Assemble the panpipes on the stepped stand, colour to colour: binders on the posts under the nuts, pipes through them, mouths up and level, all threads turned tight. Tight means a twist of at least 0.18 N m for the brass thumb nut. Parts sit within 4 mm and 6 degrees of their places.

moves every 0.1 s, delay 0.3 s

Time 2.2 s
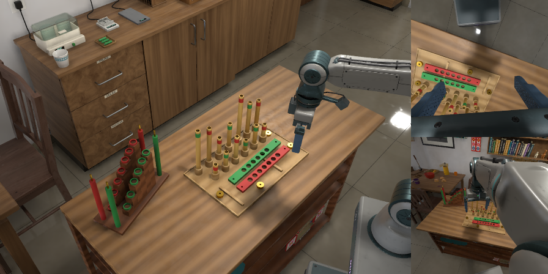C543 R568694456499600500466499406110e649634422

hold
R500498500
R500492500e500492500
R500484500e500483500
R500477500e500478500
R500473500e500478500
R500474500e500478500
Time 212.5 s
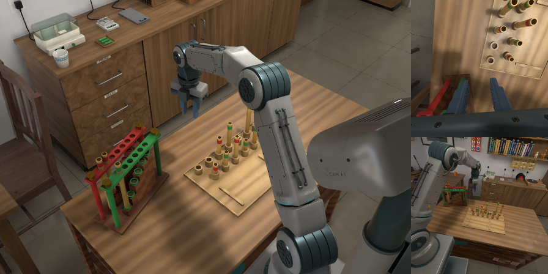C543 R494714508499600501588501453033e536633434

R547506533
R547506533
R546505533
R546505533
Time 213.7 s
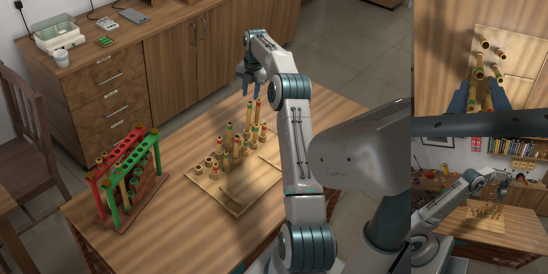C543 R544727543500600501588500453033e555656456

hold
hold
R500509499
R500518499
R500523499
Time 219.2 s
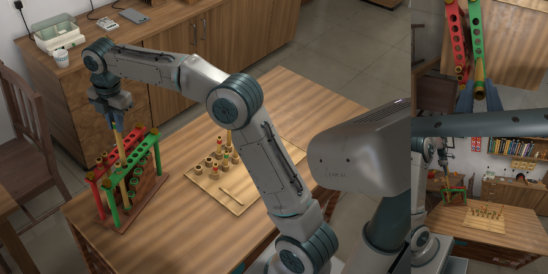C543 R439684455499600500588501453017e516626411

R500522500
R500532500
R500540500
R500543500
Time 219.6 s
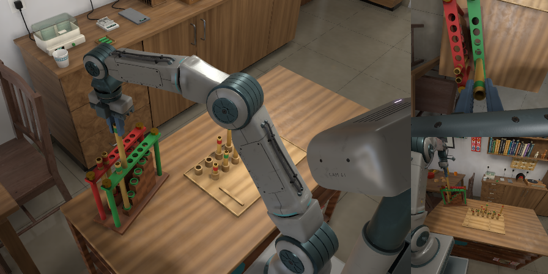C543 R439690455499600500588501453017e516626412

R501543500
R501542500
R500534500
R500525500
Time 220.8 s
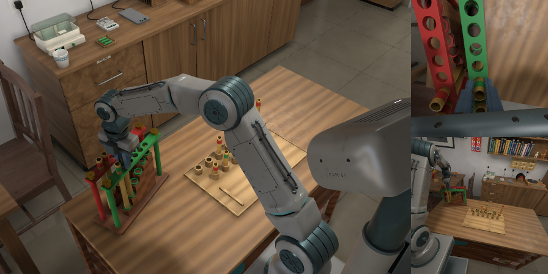C543 R439722455499600500588501453017e512631416

hold
R501493500
R501482500
R502471502500500500505
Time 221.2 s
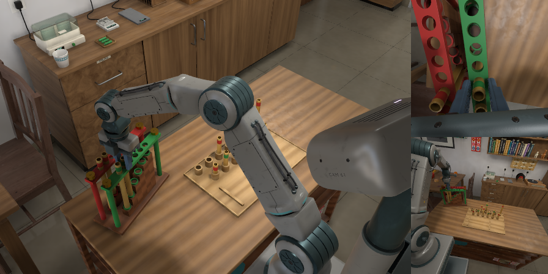C543 R439722455500600500588501453027e512631416

R505464505
R515471513
R527485523
R537498531
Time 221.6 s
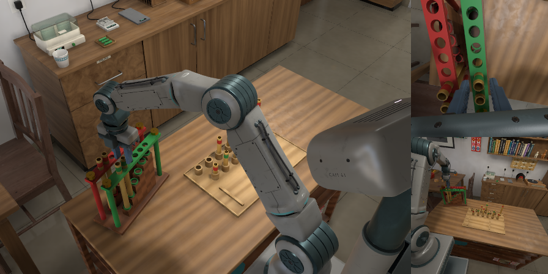C543 R440712456499600500588501453032e514629415

R541505535e518495506
R542506536
R541507535
R541507536
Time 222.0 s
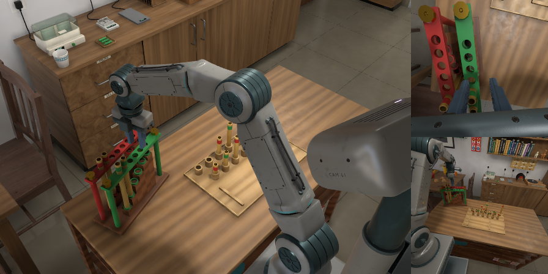C543 R454709468499600500588501453032e522626416

R542507536
R542506535
R542506535
R542507536
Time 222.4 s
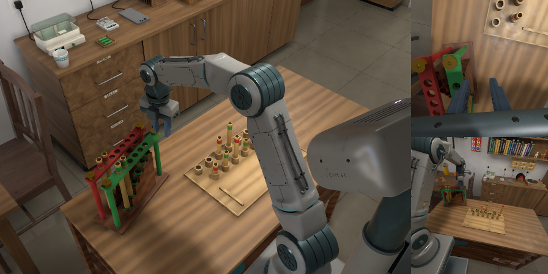C543 R472712483499600500588501453032e529626421

R541507536
R541507536
R541507535
R542507535
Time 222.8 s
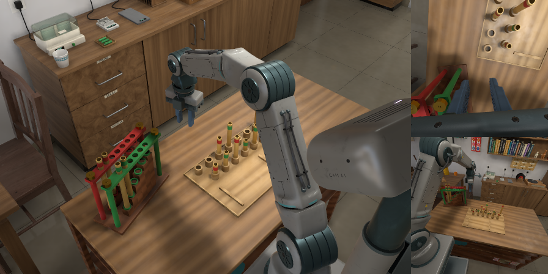C543 R490714498499600500588501453032e536628428

R542506536
R542506536
R542507536
R541507535
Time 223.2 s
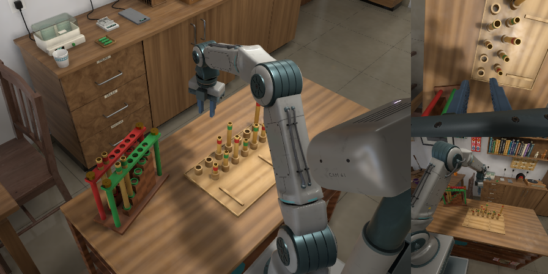C543 R507717513500600501588501453032e542633436

R541507535
R541507536
R542507536
R542507536
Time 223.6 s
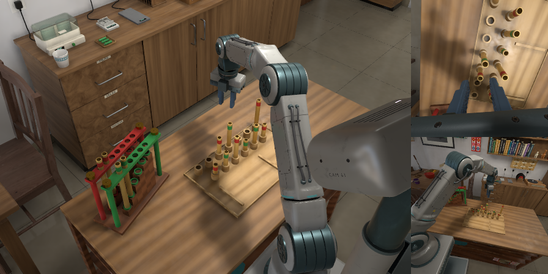C543 R527720530500600500588500453032e548641445

R542507535
R540510533
R535515530
R526520523
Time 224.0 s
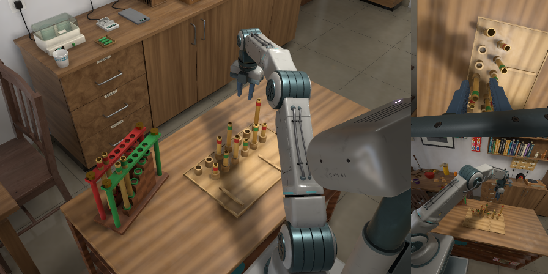C543 R543723543500600501588500453032e555655456

R513523512
R505518504
R501508501
hold
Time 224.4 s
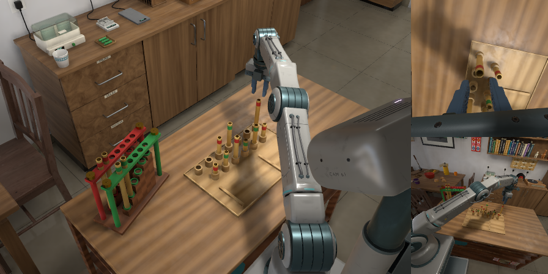C543 R554732552500600500588500453032e558673464

hold
hold
hold
R500509499
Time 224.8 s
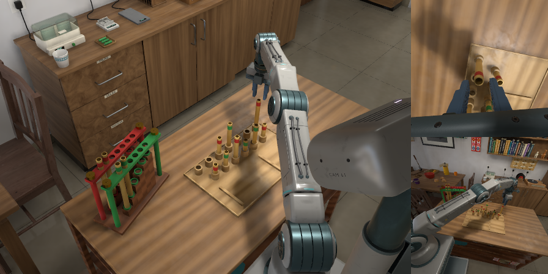C543 R554733553500600501588500453032e558674464

R500518499
R500522499
R500521500
R500517500
R500511500
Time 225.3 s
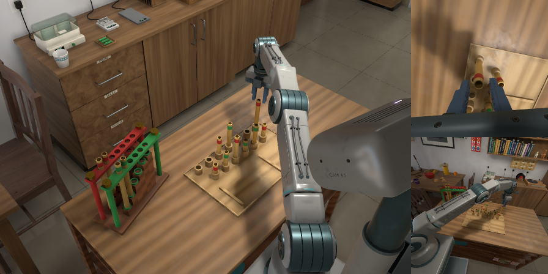C543 R554739552500600501588500453032e558674464

R500505500
hold
hold
R500499500500500500479
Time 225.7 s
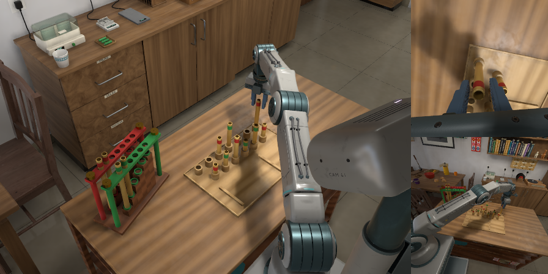C543 R554744552500600501588500453032e559676465

hold
hold
hold
R499498500
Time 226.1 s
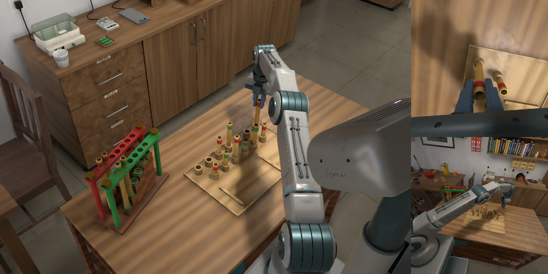C543 R554744552500600501588500453017e559676465

R500487500
R500474499
R499460498
R496452496
R491448491
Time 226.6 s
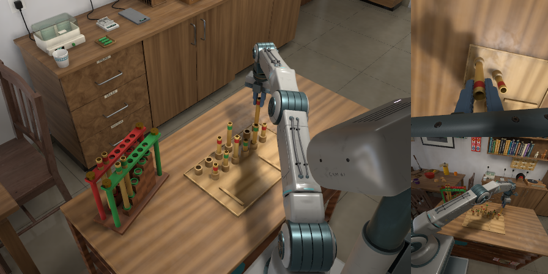C543 R554737552500600501588500453017e559674464

R484450484
R475457475
R467467467
R463477462
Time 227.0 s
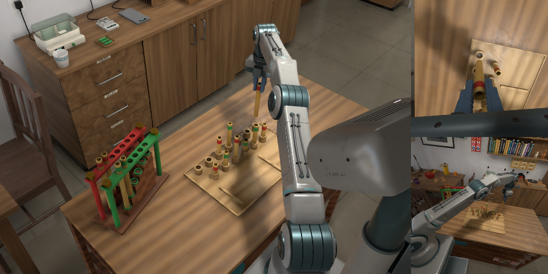C543 R549716548500600501588500453017e557664460

R461482460
R459485461
R458485462
R458485463
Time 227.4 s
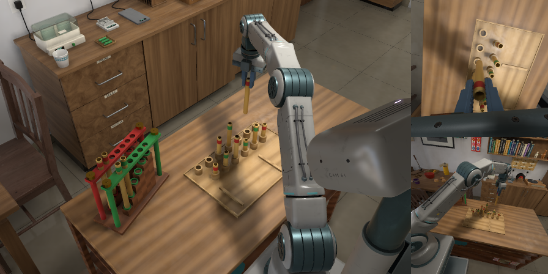C543 R536707534500600501588500453017e553643447

R458485463
R457486464
R456486465
R455485467
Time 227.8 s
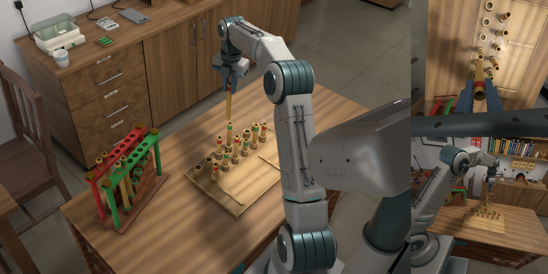C543 R516700516500600501588501453017e547631435

R454485467
R454485468
R454485469
R453485470
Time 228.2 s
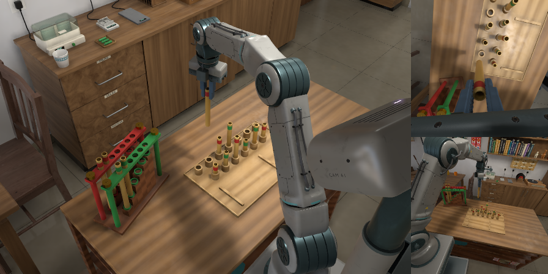C543 R496694502500600501588501453017e541625427

R452486471
R452486472
R452486473
R451485473
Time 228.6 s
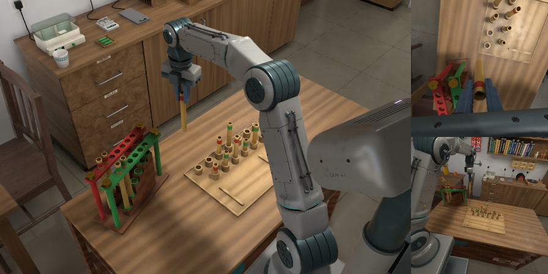C543 R476688489500600501588501453017e533624422

R450485473
R450486475
R450487476
R449488477
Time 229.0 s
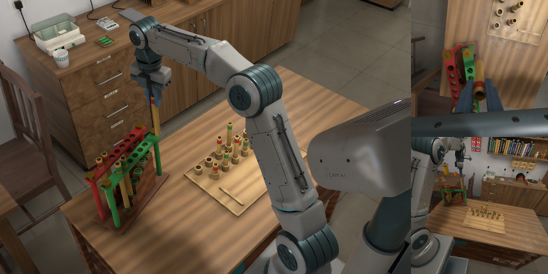C543 R455682478500600500588500453017e523627420

R450492478
R458507482
R469523487
R484529493
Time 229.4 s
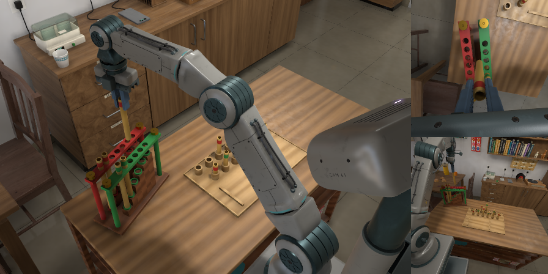C543 R436677469500600500588500453017e507637420

R494526497
R500515499
hold
hold
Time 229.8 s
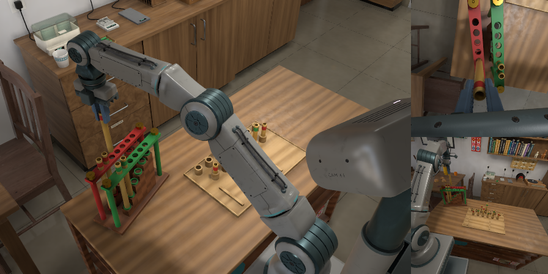C543 R428689465500600500588500453017e502641419

hold
R500504501
R499509501
R499513501
R500517500
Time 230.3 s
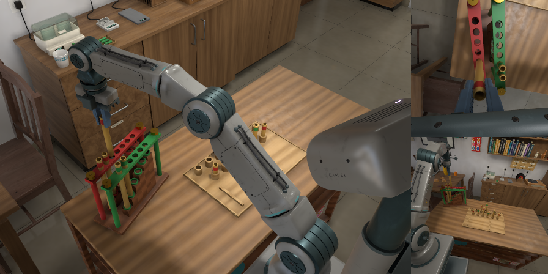C543 R428689465499600500588501453017e503641419

R501527500
R501537500
R500545500
R500546500
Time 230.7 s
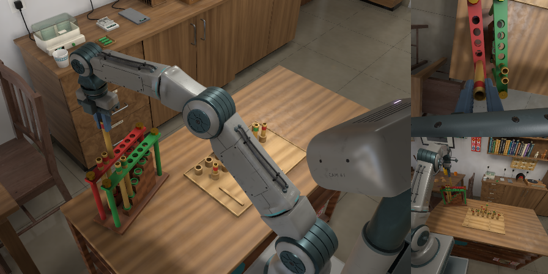C543 R428698465500600500588501453017e503641420

R500539499
R500529499
R500520500
R500513500
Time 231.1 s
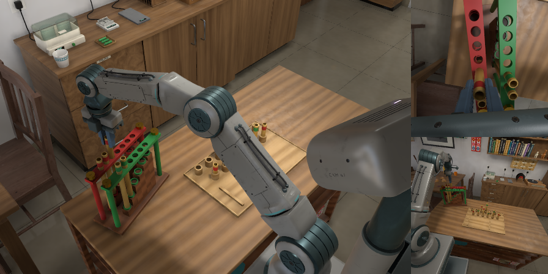C543 R428714466500600500588500453017e503643422

R500506500
hold
hold
R500500500500500500510
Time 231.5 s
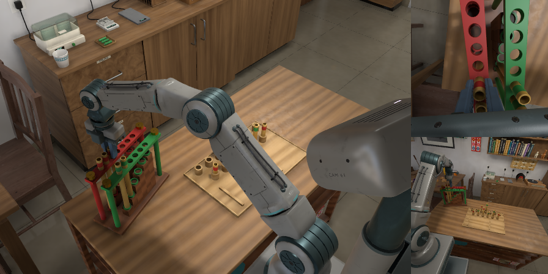C543 R428722465500600500588501453017e502644423

hold
hold
hold
R500494500
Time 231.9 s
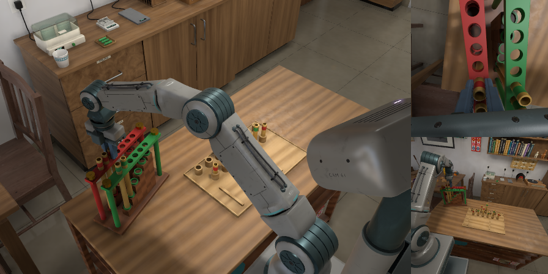C543 R428722465500600500588501453027e502644423

R500483500
R502472501500500500505
R507465504
R516472510
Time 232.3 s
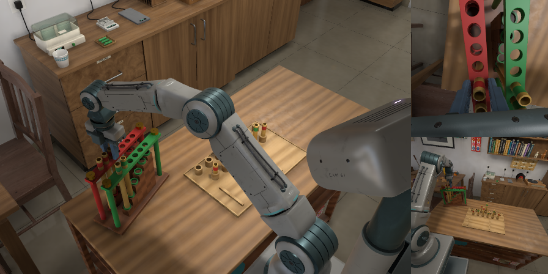C543 R428719466499600500588501453027e503643422

R529487518
R540502524
R545508527
R546510527
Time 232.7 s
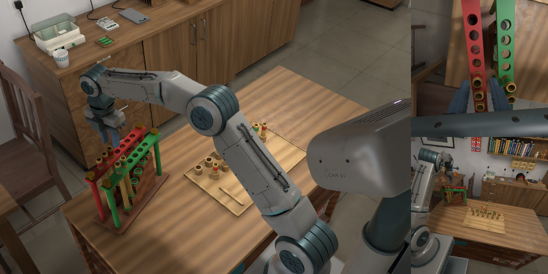C543 R432708468499600501588501453032e508638422

R546511527
R546511528
R546511528
R546510528
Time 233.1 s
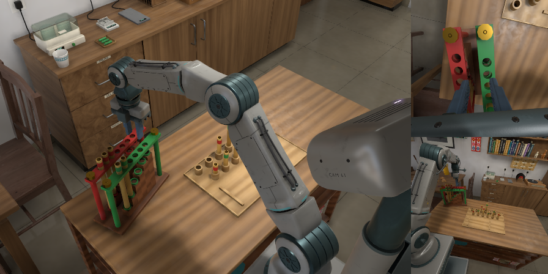C543 R451712479499600500588501453032e519633426

R546510527
R546511528
R546511528e517501509
R546511528
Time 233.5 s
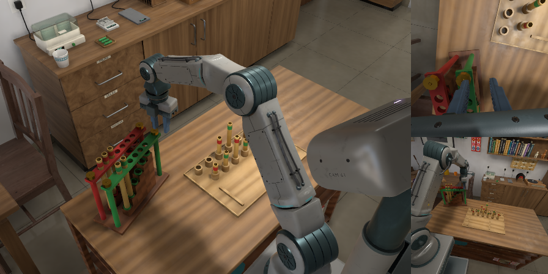C543 R471716491499600501588501453032e529632430

R546511527
R547511528
R547510529
R546510528
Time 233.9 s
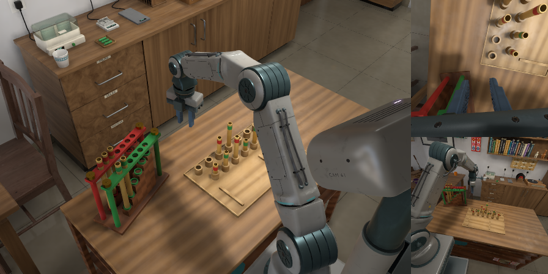C543 R490721503500600500588501453032e536633434

R545511527
R543514526
R539519524
R528522518
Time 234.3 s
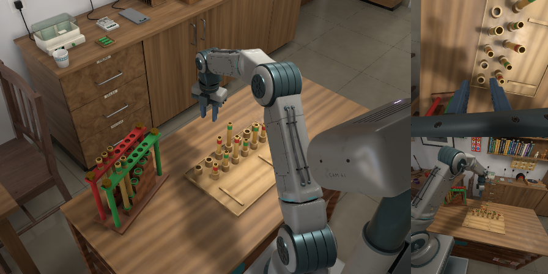C543 R510726515500600500588500453032e544636440

R515524509
R505518503
R501509500
hold
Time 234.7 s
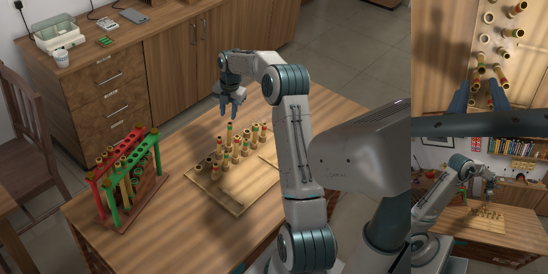C543 R524734524500600500588500453032e549642446

hold
hold
hold
R499508499
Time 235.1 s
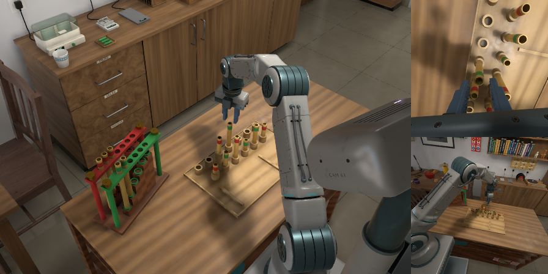C543 R525737524500600501588500453032e549643447

R499517499
R500523499
R500522500
R500517500
R500511500
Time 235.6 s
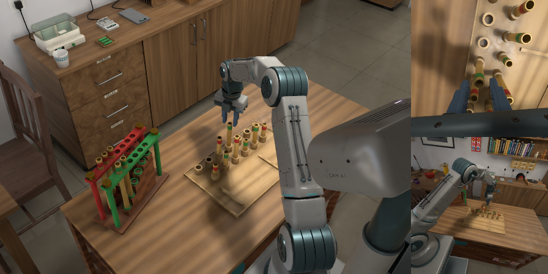C543 R525743524500600501588500453032e549645449

hold
hold
R500500500500500500479
hold
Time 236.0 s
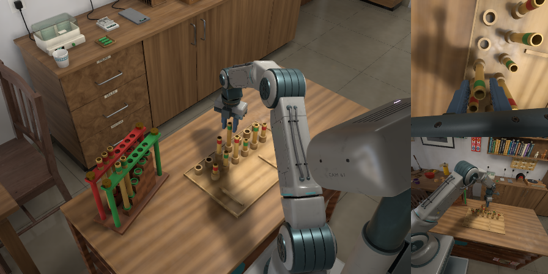C543 R525749524500600501588500453032e549647450

hold
hold
R500498500
R500488500
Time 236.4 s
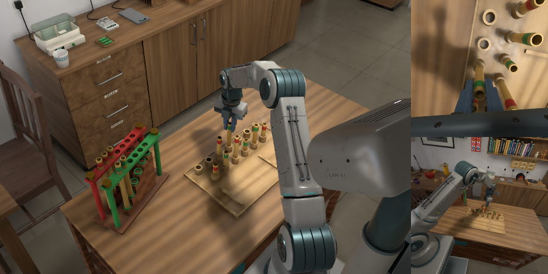C543 R525749524500600501588500453017e549647450

R500475500
R499461499
R497453497
R490449492
R483450487
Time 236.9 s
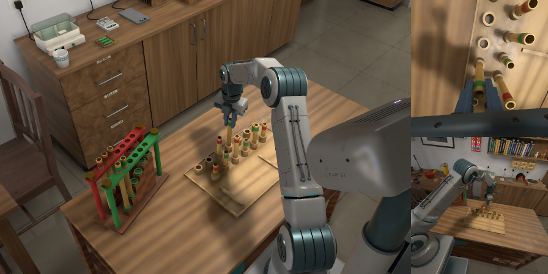C543 R525739524500600501588500453017e549643447

R474456480
R468464475
R462472471
R459478469
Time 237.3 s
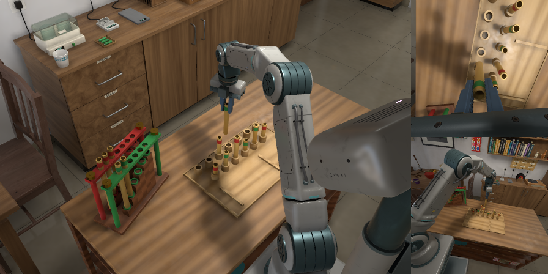C543 R516717517500600501588501453017e548634439

R457482468
R457483467
R457482467
R458482467
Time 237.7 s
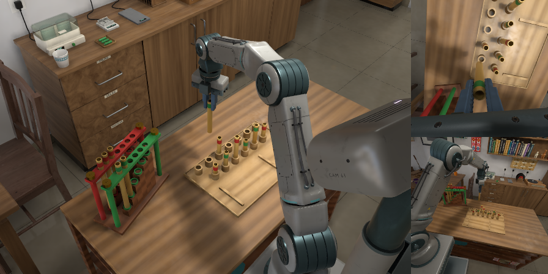C543 R499708504500600501588501453017e542628430

R458483468
R458483468
R457482468
R457482468
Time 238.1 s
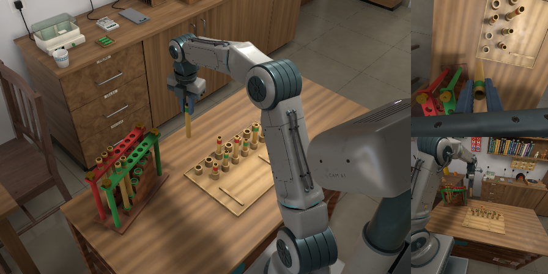C543 R483701492500600501588501453017e536625423

R457483468
R458483467
R458483467
R459484469
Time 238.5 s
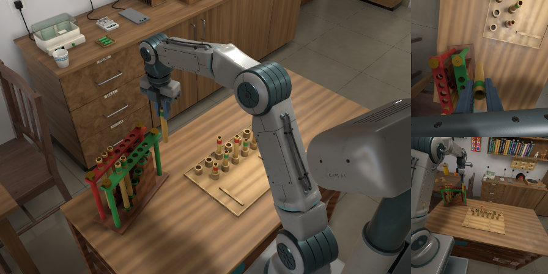C543 R465694478500600500588501453017e529624418

R463491473
R470501478
R482512486
R493518494
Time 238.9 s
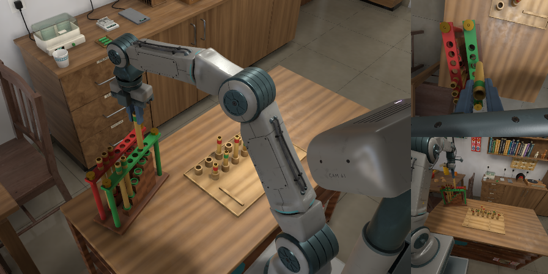C543 R446688464500600500588500453017e520626415

R499514499
hold
hold
hold
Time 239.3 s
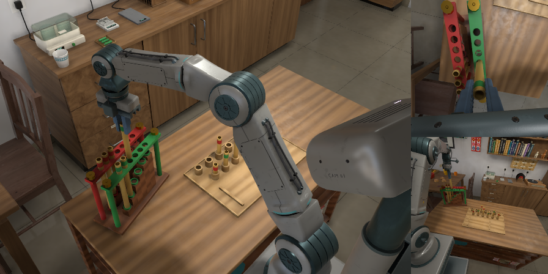C543 R443693461500600500588500453017e517628415

R500504499
R500509499
R500511499
R500513500
R500522500
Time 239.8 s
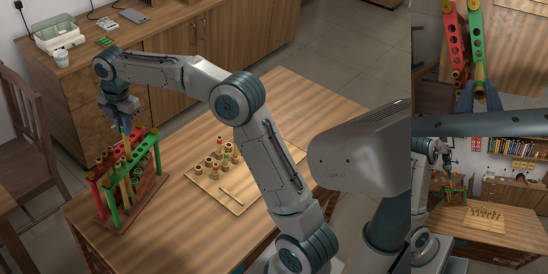C543 R442694461499600500588501453017e517628415

R500533500
R500540500
R501541500
R501534500
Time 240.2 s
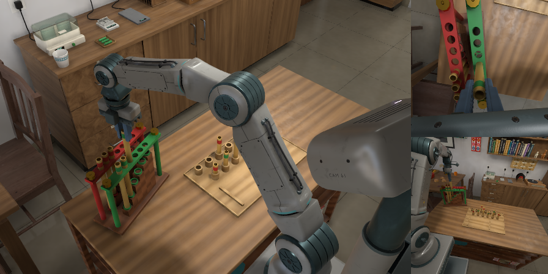C543 R442702461500600500588500453017e516629417

R500525500
R500516500
R500511500
R500506500
